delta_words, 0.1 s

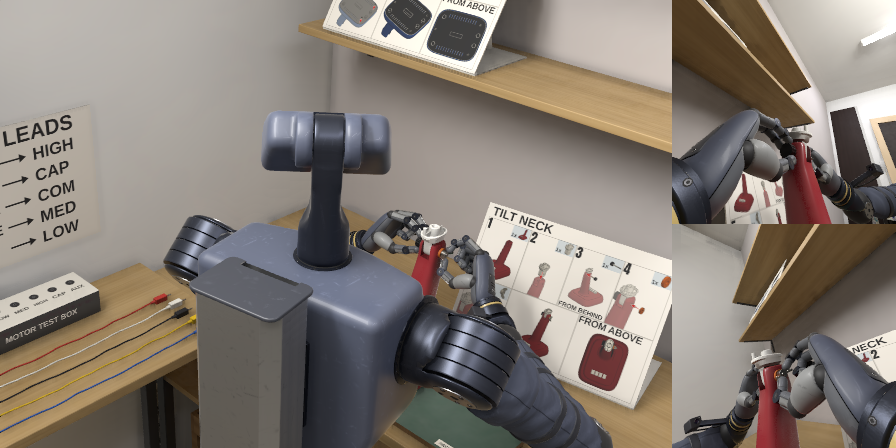R 258 866 1513, -72 0 69, 46 -75 47, 4, tips 17 32 106, 19 58 108, 6 44 71, -10 41 63, -21 40 57. L 209 865 1555, 72 0 -69, -29 91 -30, 16, tips 16 -32 124, 24 -63 125, 5 -63 125, -10 -43 56, -22 -42 51. Base. Camera 1110, 2 47 88, 100 -5 0

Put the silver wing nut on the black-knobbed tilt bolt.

R down 1 tipnear 6 tipleft 5 close 1t500500500m500500500r500500500l499500500 L right 1 near 1 tipaway 6 tipright 6 close 13t500498499i500500500m500500499r500500500l501501501 B500500500
